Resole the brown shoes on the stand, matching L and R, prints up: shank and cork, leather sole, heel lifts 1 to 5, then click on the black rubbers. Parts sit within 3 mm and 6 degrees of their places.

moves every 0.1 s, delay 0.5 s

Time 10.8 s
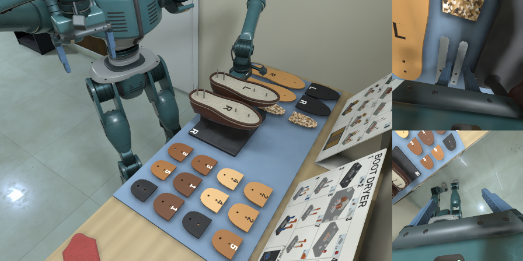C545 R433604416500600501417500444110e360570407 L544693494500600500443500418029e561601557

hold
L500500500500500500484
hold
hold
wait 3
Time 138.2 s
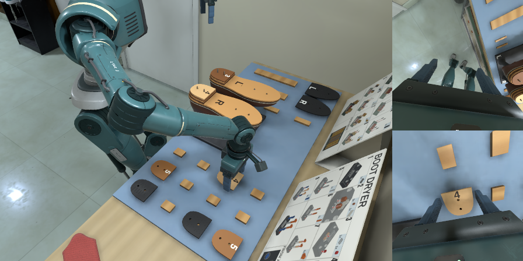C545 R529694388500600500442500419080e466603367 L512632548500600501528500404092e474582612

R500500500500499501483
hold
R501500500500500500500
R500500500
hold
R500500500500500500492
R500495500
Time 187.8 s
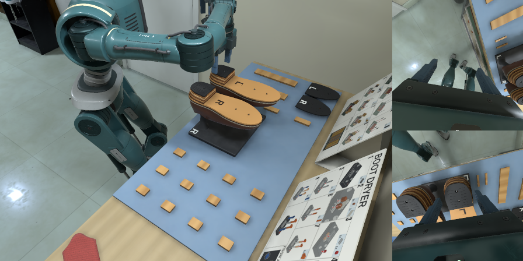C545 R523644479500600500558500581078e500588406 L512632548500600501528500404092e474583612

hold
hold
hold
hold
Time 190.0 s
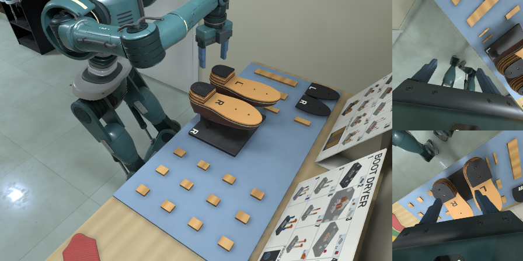C545 R512632459500600500583500556078e462583400 L527632527500600500492501400092e517583600

B500527417
B500526418
B499526420
B499525421
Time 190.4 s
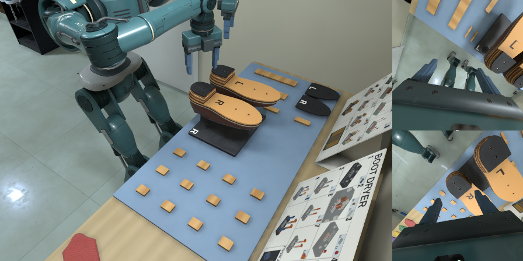C545 R502632448500600500594500534078e439583403 L533632511500600500468501405092e541583583

B499525424
B499523429
B499522433
B499520437
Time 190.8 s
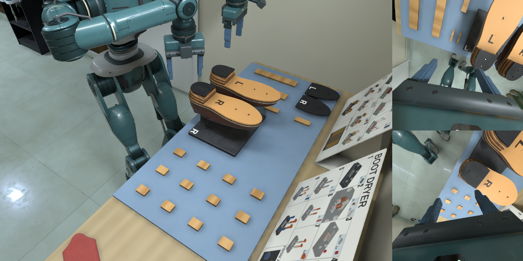C545 R489632440500600500600500509078e416583412 L534632493500600500446501416092e560583561

B499519442
B499517448
B500515456
B500512462
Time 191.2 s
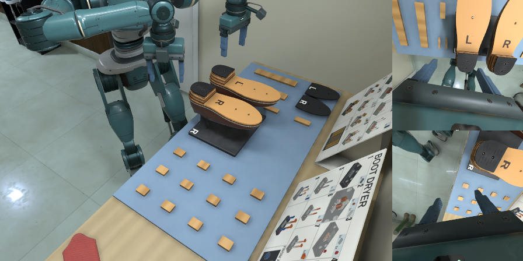C545 R475632436500600500599500487078e399583424 L532632477501600500428501430092e572583539

B499510469
B499508476
B499505483
B500502491
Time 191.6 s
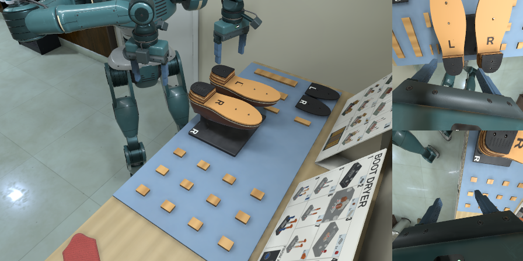C545 R465632435500600500595500470078e388583435 L527632466501600500417501444092e577583521

hold
hold
hold
hold
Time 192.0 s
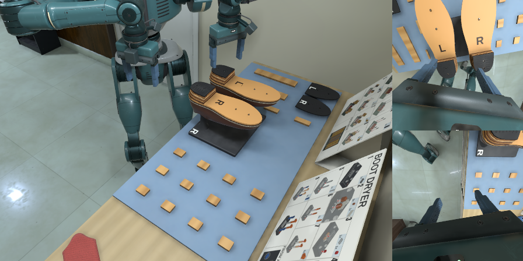C545 R459632435500600500592500462078e384583441 L524632461501600500413501451092e579583512

hold
L510503502500500500512
L522507505
L534511507500499500500
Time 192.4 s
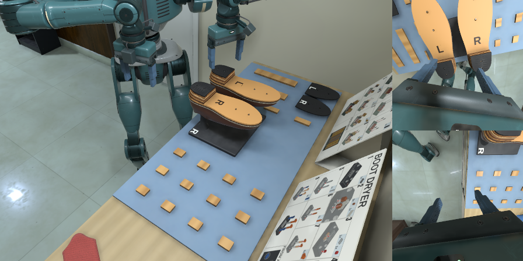C545 R459632434500600500592500461078e383583442 L524632460501600500412501452092e579583511

L542513508500498500500
L547515510500497500500
L549515511500496500500
L551516511500494500500
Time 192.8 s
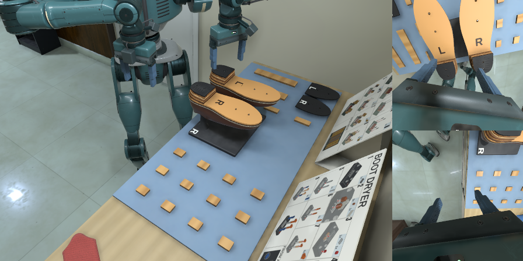C545 R459632434500600500592500461078e383583442 L528633461500600500412500452103e580585515

L551516510500493499500
L550516510500494499500
L550516510500494500500
L550516510500493500500
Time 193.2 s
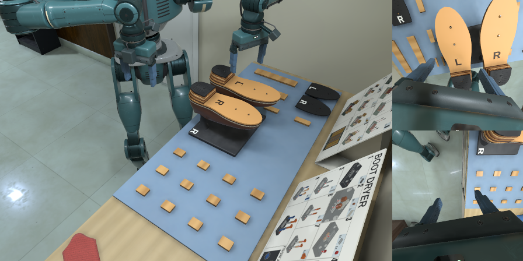C545 R459632434500600500592500461078e383583442 L548639464500600500414500448104e585591530

L550517510500493500500
L550519510500493500500
L549520510500493499500
L547523510500494499500
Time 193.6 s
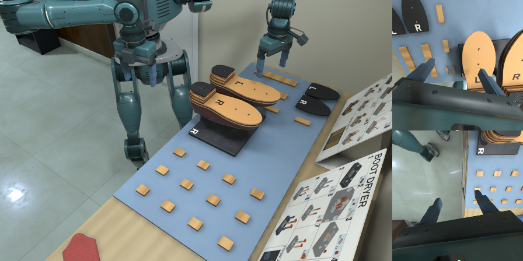C545 R459632434500600500592500461078e383583442 L571646468500600500420500440104e585595542

L546526509500494500500
L543530508500494500500
L540534508500494500500
L532536506500495500500
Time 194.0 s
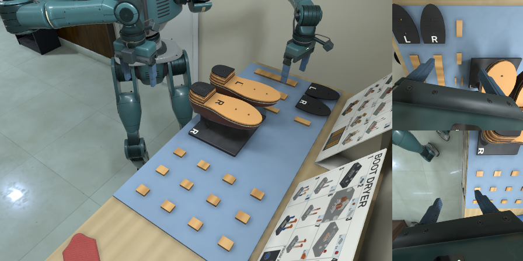C545 R459632434500600500592500461078e383583442 L592655472500600500427500432104e585597547

Re500501500 L524536504500497499500e501501484
L516534502
L510528501
L504522501500499500500
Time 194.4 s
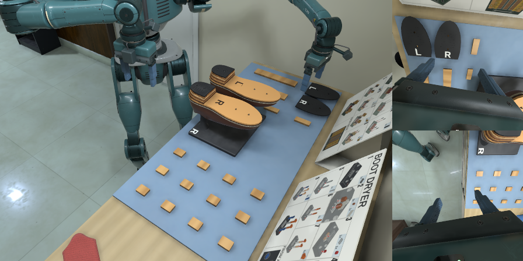C545 R459632434500600500592500461078e383583442 L612668476499600500433500426104e585598544

L501515500
L500508499
L500504500
hold
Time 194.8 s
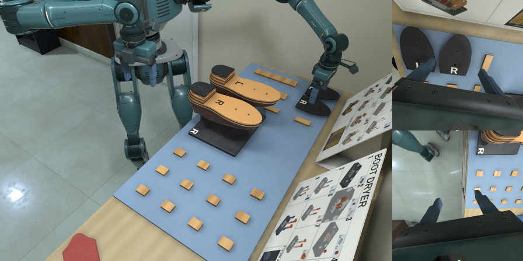C545 R459632434500600500592500461078e383583442 L620682477500600500435500424104e585599538

hold
hold
hold
hold
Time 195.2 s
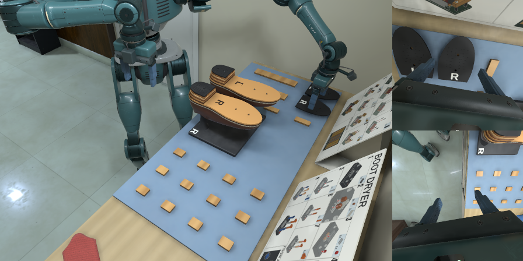C545 R459632434500600500592500461078e383583442 L620687477500600500436500423104e585600536

L501506500
L501513500
L501514500500501500500
L501512500
L500510500
L500507500
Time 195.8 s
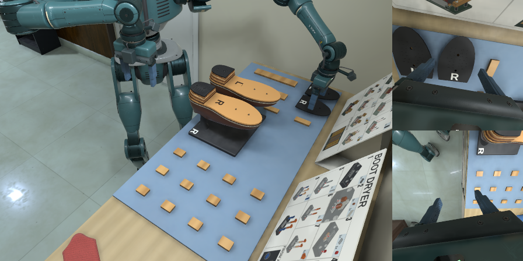C545 R459632434500600500592500461078e383583442 L620688477500600500436500423104e585601536

L500503500
hold
hold
L500500500500500500481
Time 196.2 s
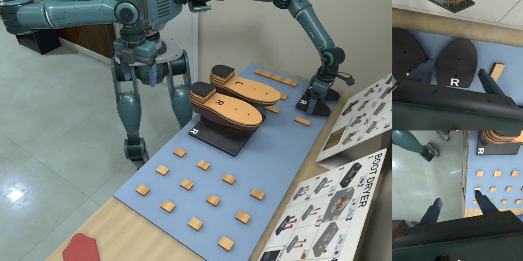C545 R459632434500600500592500461078e383583442 L621693477500600500435500424104e585602533

hold
hold
hold
L500499500
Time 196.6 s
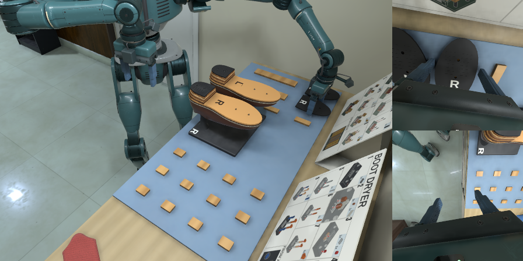C545 R459632434500600500592500461078e383583442 L621694477500600500435500424104e585603533

L500490500
L499478500
L497466499
L494457496
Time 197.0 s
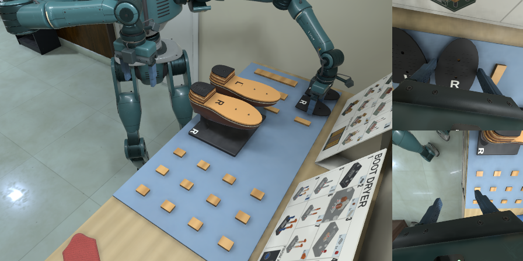C545 R459632434500600500592500461078e383583442 L621694477500600500435500424095e585603533

L488454493
L482453489
L476458485
L470463480
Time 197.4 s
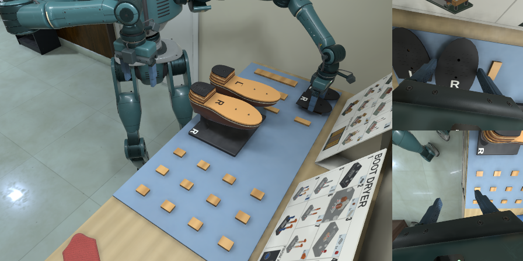C545 R459632434500600500592500461078e383583442 L620685477500600500435500424095e585600537

L465469477
L461475474
L459482474e499493483
L457486473e498490480
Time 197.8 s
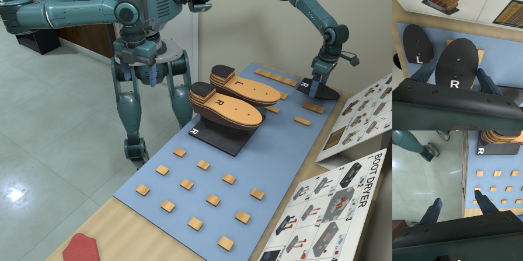C545 R459632434500600500592500461078e384583442 L612665472500600500435500424095e585597541

L457488472e498491477
L457489472e497494473
L456490472
L456491472
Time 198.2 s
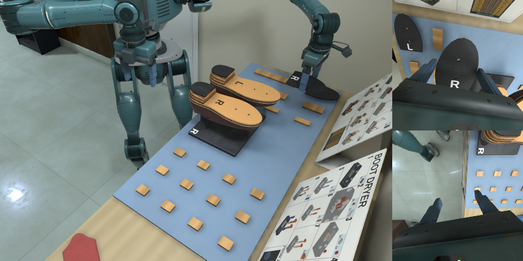C545 R459632434500600500592500461078e384583442 L596654462500600500435500424095e585595536

L456490471
L456491471
L456493472
L457495473
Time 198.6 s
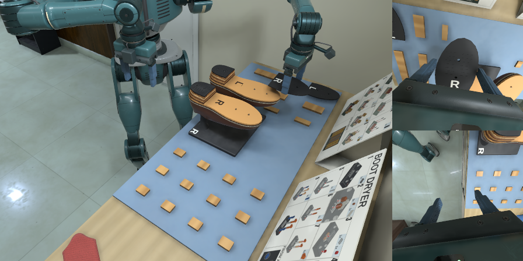C545 R459632434500600500592500461078e384583442 L576649450500600500435500424095e584592525

L460499474
L464503476
L472510482
L481514488
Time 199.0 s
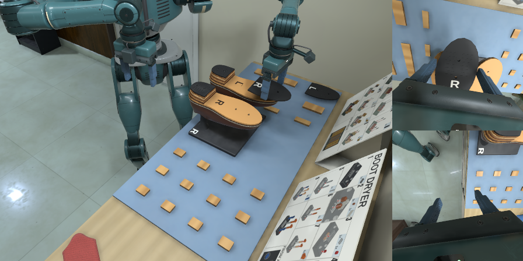C545 R459632434500600500592500461078e384583442 L557646438500600501435501424095e579589510

L490514493
L496512497499499500500
L499508499
L500504500
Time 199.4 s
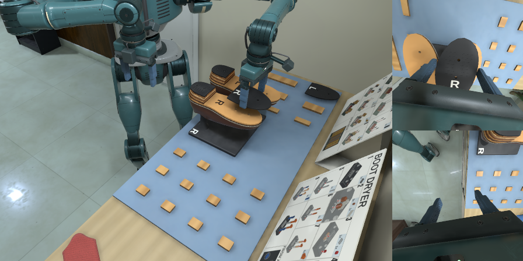C545 R459632434500600500592500461078e384583442 L541647429500600501435501424095e572588497

hold
hold
hold
hold
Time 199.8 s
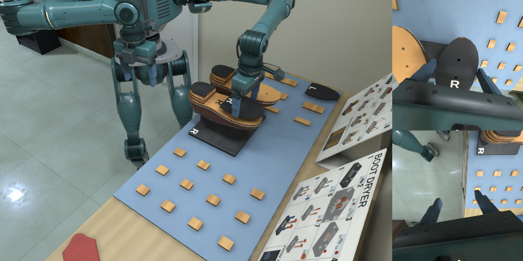C545 R459632434500600500592500461078e384583442 L538653427500600500436500423095e571590495

hold
L500503500501501500500
L500507500
L499509500
L500509499
L500510499e499501498
L500513500e499500498
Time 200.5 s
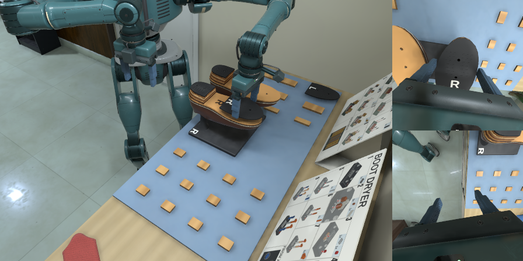C545 R459632434500600500592500461078e384583442 L538653427500600500436500423095e570591495

L501518500e499504498
L501522500501500500500
L501523501
L501520500
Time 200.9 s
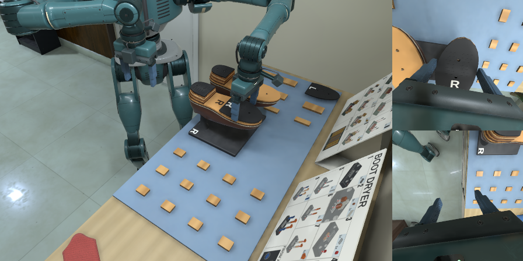C545 R459632434500600500592500461078e384583442 L538656427500600500435500424095e570592494

L500514501
L500508500
L500502500
L500498500
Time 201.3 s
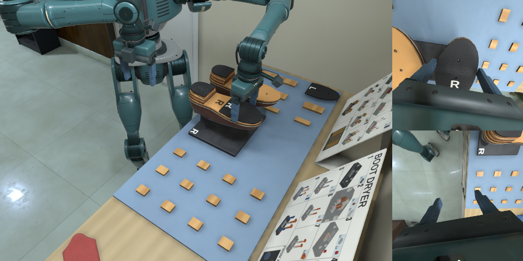C545 R458632435500600500592500461078e384583442 L538657427499600500435500424096e570592494

L500496500
hold
hold
hold
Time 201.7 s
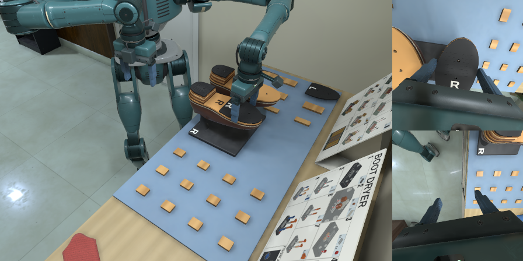C545 R459632435500600500592500461078e383583442 L538657427500600501435500424095e570592494

hold
L500499500500500500500
hold
hold
hold
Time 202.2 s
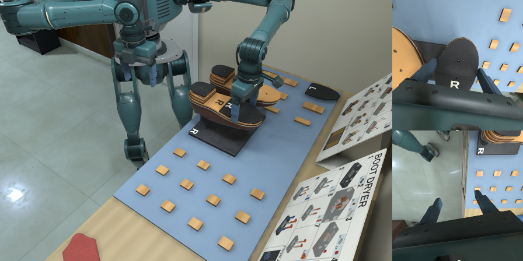C545 R459632434500600500592500461078e384583442 L538657427500600501435500424095e570592494

L500500500
hold
hold
hold
L500500500500500500510
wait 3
L500498501
L502489502
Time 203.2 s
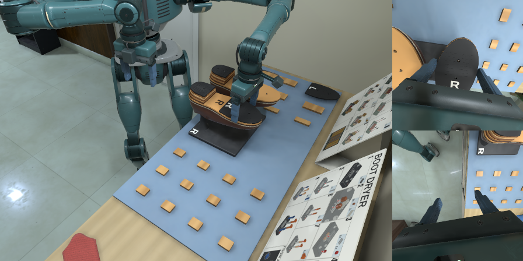C545 R459632434500600500592500461078e384583442 L538657427500600501435500424101e570592494

L506480504
L514481511500497500500
L524487520500493500500
L533495526500486500500
L538501530501479500500
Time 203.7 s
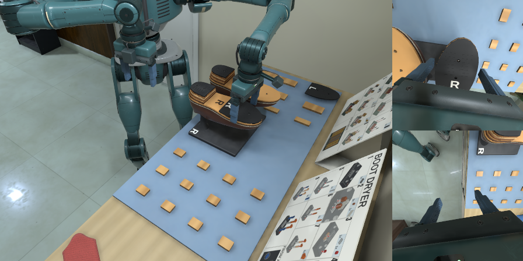C545 R459632434500600500592500461078e384583442 L538656427500600501435500424105e570591494

L538505530501472500500
L535506527500467500500
L532507525500465500500
L531508524500464500500
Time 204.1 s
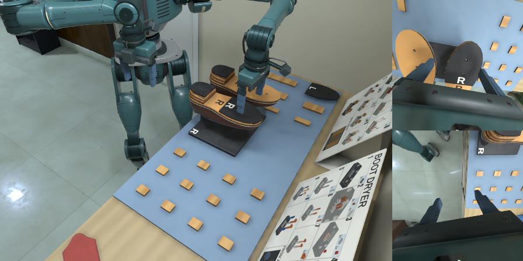C545 R459632434500600500592500461078e383583442 L546649433500600500441500419105e576589504

L530508524500464500500e506503528
L530508524500465500500e504500525
L531508524501464499500e503502524
L531508523500464500500
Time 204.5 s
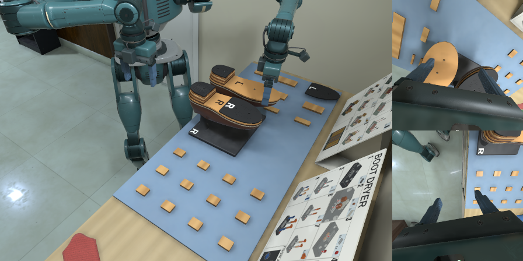C545 R459632434500600500592500461078e383583442 L562651445499600500481500402105e582592519

L530507523500464500500
L530507524500464500500
L530508524500464500500
L530508524500464500500
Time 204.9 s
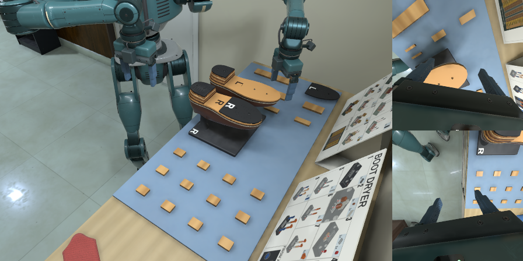C545 R459632434500600500592500461078e383583442 L576655455499600500535501406105e585593531

L530508524500464500500
L531508524501464500500
L531508524501464500500
L530508523500464499500
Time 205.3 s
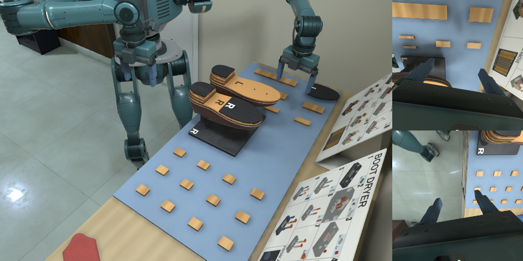C545 R459632434500600500592500461078e384583442 L589658465499600500579501439105e585596541

L530508523500465499500
L530509524500464500500
L530510524500464500500
L530512524500465500500
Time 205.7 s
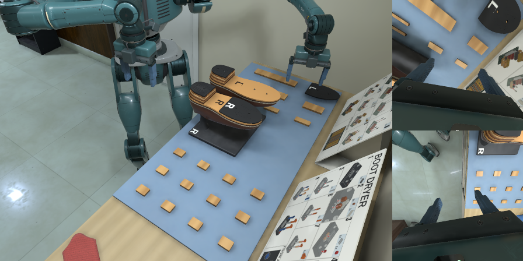C545 R459632434500600500592500461078e384583442 L603661475499600501599501489105e585598548

L532516525500466500500
L532520525500470500500
L529524522500478500500
L525526519500485500500
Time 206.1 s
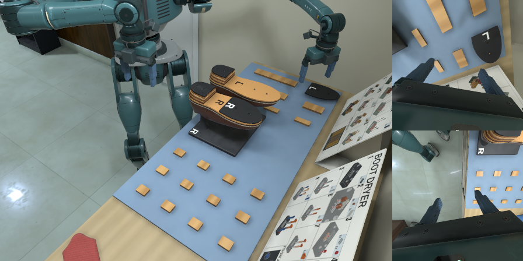C545 R459632434500600500592500461078e384583442 L616665485499600500591500542105e584599552

L517526513500492499500
L510524507500497499500
L504519503
L502513501
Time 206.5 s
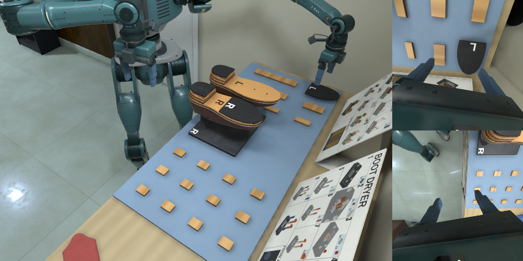C545 R459632434500600500592500461078e384583442 L631673496499600500560501580105e585599551

L500508500500500500500
L500504500
L500501500
Le501496499
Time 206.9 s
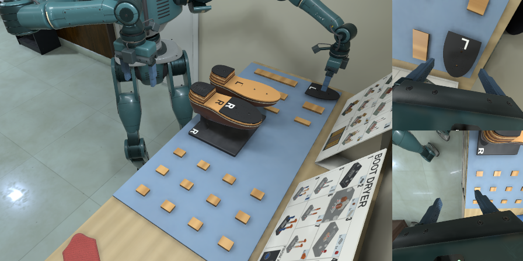C545 R459632434500600500592500461078e384583442 L637683501499600500551500586105e585600546

hold
hold
hold
hold
